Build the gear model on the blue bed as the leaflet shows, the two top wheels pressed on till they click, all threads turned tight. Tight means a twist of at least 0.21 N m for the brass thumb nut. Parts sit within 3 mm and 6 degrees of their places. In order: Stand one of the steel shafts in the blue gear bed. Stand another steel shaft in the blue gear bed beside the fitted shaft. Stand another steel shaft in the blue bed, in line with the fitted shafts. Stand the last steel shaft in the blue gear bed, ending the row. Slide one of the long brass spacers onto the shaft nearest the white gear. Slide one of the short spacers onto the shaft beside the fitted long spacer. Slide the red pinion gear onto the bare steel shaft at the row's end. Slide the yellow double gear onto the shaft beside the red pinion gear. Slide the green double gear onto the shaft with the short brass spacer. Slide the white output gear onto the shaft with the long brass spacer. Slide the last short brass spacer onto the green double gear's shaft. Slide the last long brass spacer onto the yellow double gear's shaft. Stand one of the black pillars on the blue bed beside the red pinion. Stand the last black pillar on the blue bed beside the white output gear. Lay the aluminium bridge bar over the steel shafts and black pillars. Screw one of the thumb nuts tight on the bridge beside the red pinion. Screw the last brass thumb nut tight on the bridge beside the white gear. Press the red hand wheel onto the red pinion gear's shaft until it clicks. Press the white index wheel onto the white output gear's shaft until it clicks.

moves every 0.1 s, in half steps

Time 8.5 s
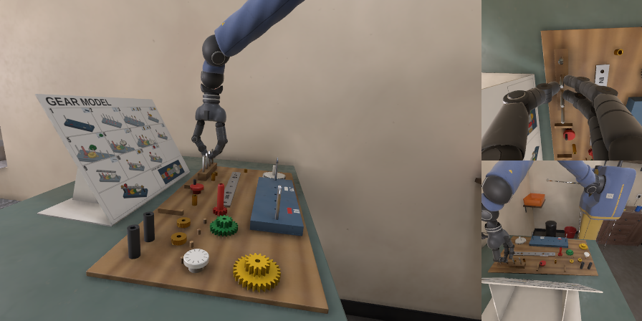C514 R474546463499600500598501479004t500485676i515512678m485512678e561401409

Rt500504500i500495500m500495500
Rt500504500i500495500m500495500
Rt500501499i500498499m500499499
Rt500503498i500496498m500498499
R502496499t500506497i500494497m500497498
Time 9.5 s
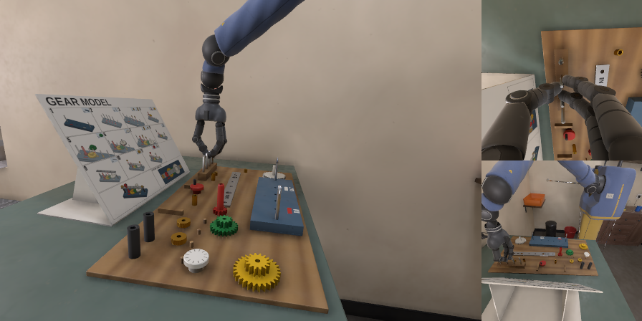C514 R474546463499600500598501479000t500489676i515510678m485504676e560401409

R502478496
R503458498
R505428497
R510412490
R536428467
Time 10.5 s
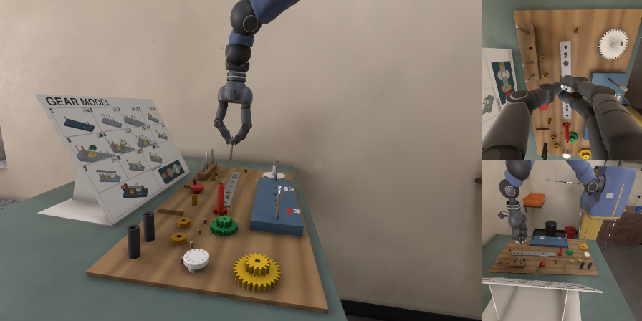C514 R498529442499600500598501482000t500489676i515510678m485504676e586380407

R592500419500496497500
R592500419499496498500
R592500419499496498500
R589502422499496498500e557480494
R579502431499496498500
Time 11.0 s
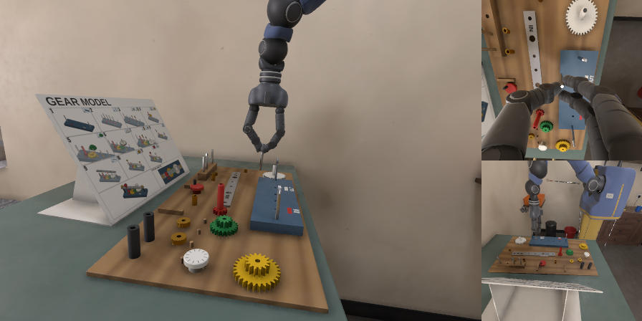C514 R521530422499600501599501486000t500489676i515510678m485504676e607373406

R564502442
R547506459499498498500
R529510475
R513510488
R505508494
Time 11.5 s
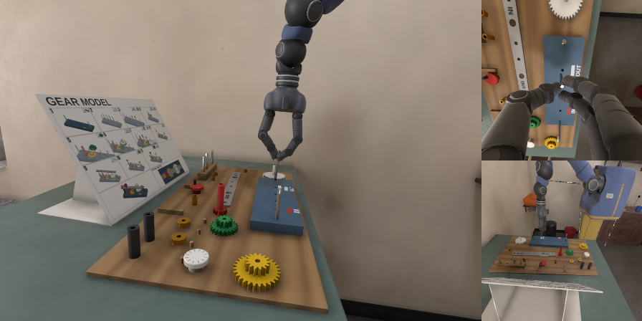C514 R530533414499600500599501487000t500489676i515510678m485504676e613371405

R503504498
R503502498
hold
R502500499
hold
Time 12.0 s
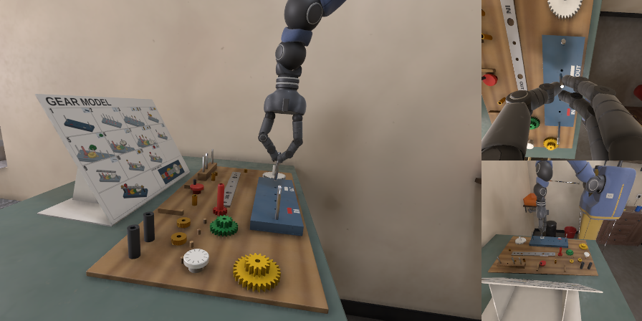C514 R530534414499600500599501487000t500489676i515510678m485504676e613372406

hold
hold
hold
R500500497502500499500
R500504497
R502508499503500498500
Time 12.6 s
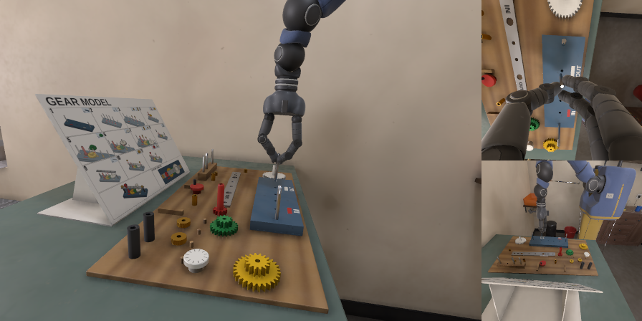C514 R530535414500600501599500487000t500489676i515510678m485504676e612372406

R502508499503500498500
R500508497503500498500
R500506497503500498500
R502508499503500498500
R502508499503500498500
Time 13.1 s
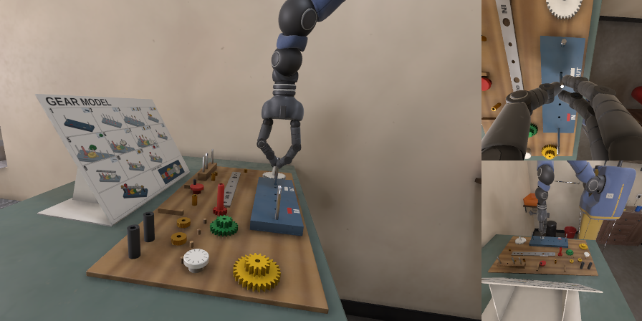C514 R530538414503600503599498487000t500489676i515510678m485504676e607373407

R502508499
R500506497502500499500
R500506497
R502508499
R502508499
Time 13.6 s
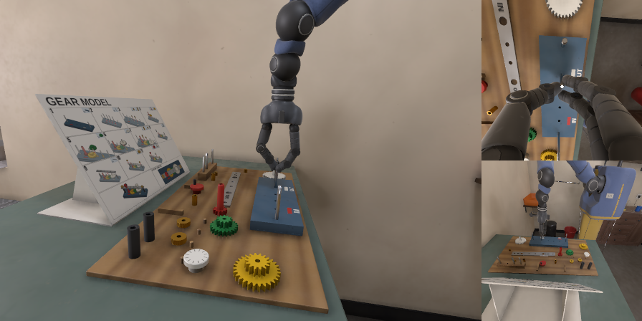C514 R530541415504600504599497487000t500489676i515510678m485504676e605375408

R502508499
R500506497
R502508496
R503508498
R502508499
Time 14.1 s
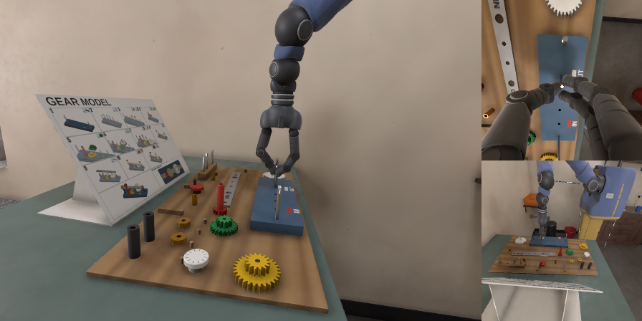C514 R530544415504600504599497487000t500489676i515510678m485504676e603377409

R502506499e486510505
R500506497
R502496499t500504499i500492497
R503496498
hold
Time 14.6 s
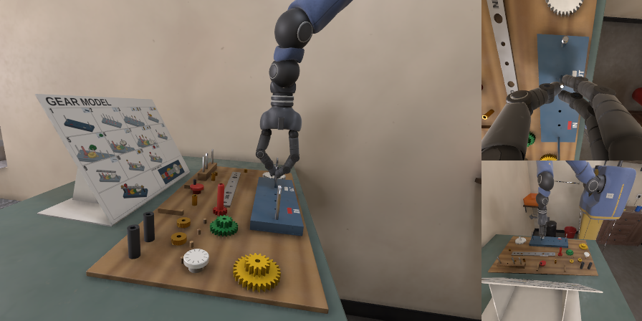C514 R530545415504600504599497487000t500489676i515510678m485504676e602377409

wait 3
Rt500505498m500499500
Rt500502499i500496498
Rt500499500i500501500m500501500
Rt500498500i500502500m500502500
Rt500497500i500503500m500504500
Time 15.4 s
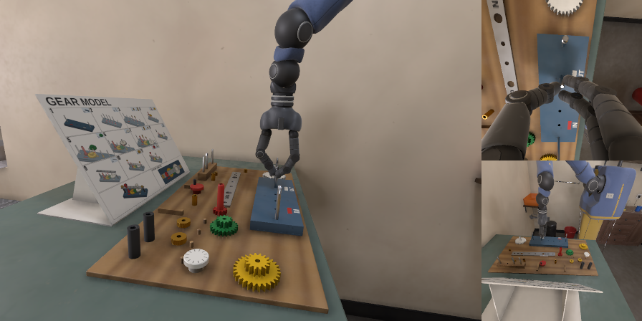C514 R530545415504600504599497487000t500487676i515512678m485505676e602377409

Rt500496500i500504500m500505500
Rt500491500i500508500m500510501
Rt500493500m500510501
Ri500505500m500509502
Rm500506501
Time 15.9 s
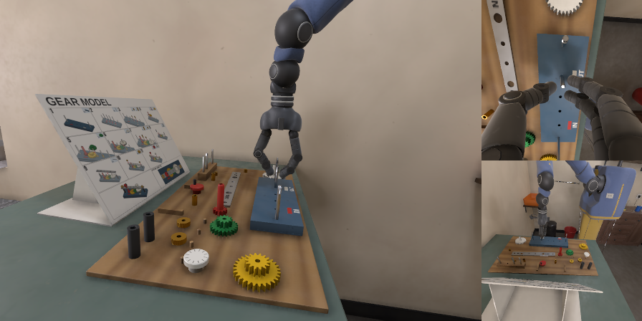C514 R530545415504600504599497487016t500479676i515519678m485517677e602377409

R500496497
R500486497
R502470499
R495448506
R482432520t500499501i500501500m500501501
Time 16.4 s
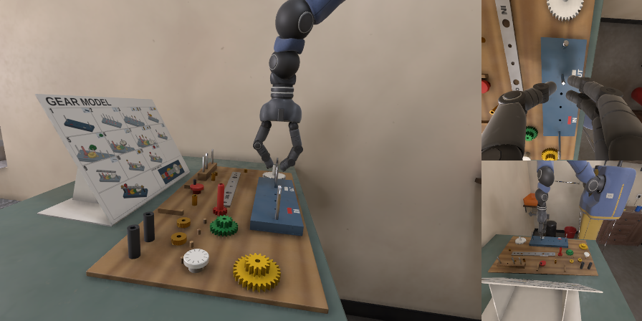C514 R529538416503600504599497487018t500479676i515520678m485519678e605374407

R459440542
R437462567498498501500t500499500m500501500
R424484583
R420496587498500501500
R420498587500500503500
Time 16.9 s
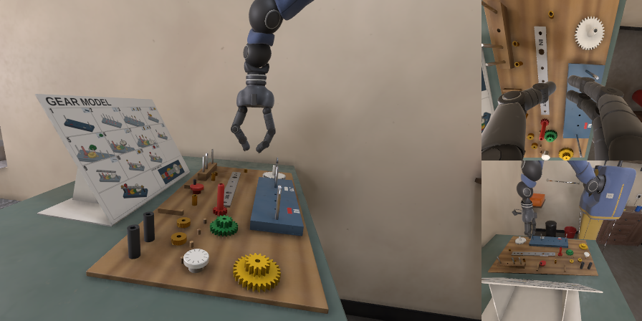C514 R510532436503600502599497487020t500478676i515521678m485520678e596375406

R420496584500500503500e428540510
R422496583500498503500e423542506
R420498584501498504500e420548505
R421500586501500504500
R423498585
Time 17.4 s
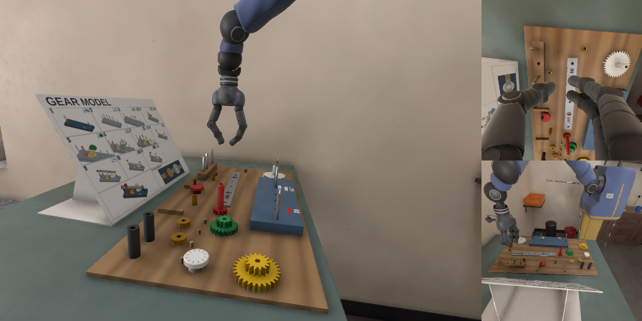C514 R488532459502600501599498488020t500478676i515521678m485520678e576385407

R430500574500500503500
R443502561
R459504546501500504500
R474506529
R489508515
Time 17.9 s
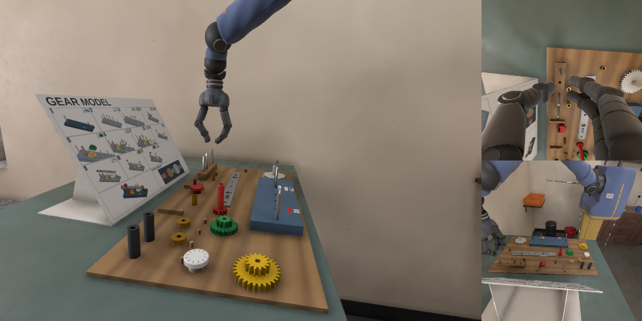C514 R476534472501600500599499488020t500478676i515521678m485520678e561396406

R496508505
R500506500
R502502496
R502500496
hold
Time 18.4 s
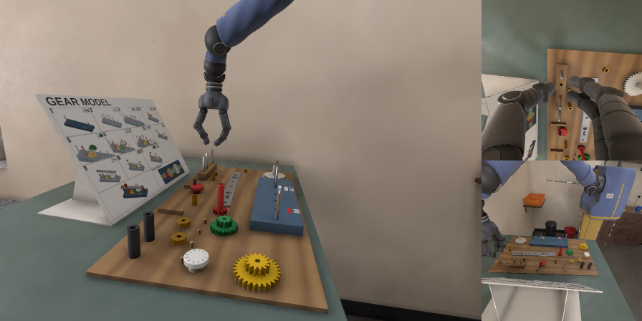C514 R475536473500600500599500488020t500478676i515521678m485520678e560398407

hold
hold
R502508499
R501522502500498500500
R501534502
R502540499
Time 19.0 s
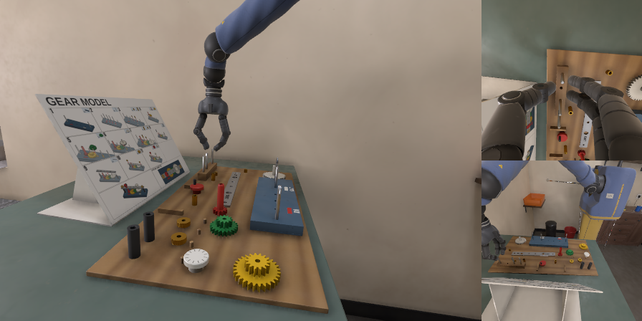C514 R475542473500600500599500489020t500478676i515521678m485520678e558401408

R502532496
R503520498
R503506498
hold
hold
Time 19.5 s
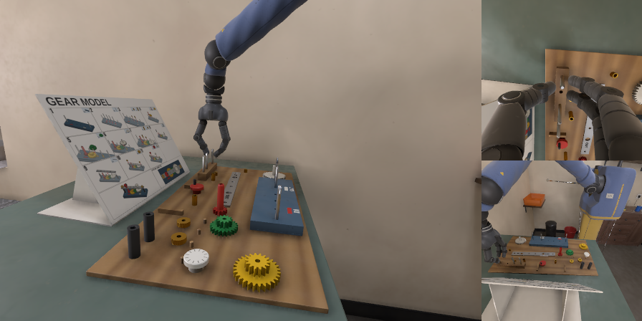C514 R475546473500600500599500489020t500478676i515521678m485520678e558404409

Rt500504500i500495500m500496500
Ri500494500
Rt500505500m500496500
Rt500505500i500494499m500496500
Rt500504500i500494499m500496500
